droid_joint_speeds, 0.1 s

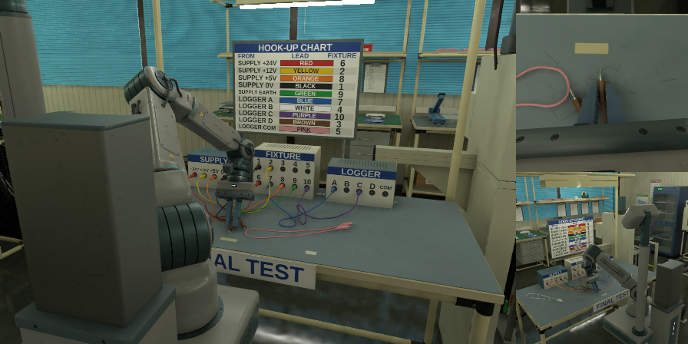R joints -42 48 -53 104 30 79 151, 452 34 18, -50 -3 -86, -7 100 0, 10. Torso joints 414. Base. Camera -499 -311 466, 93 26 -28, 27 -96 0

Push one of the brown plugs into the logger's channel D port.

[-0.06, -0.13, -0.08, -0.02, -0.10, 0.13, 0.05, 1.00, -0.001, 0.000, 0.000, 0.00]
